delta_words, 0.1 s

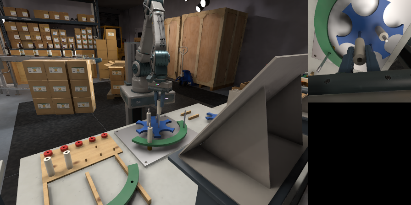R 32 287 729, 0 100 0, -88 0 47, 20. Base. Camera 470, 1 36 93, 100 -2 0

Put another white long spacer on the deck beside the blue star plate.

R down 4 away 1 close 20 B500500500
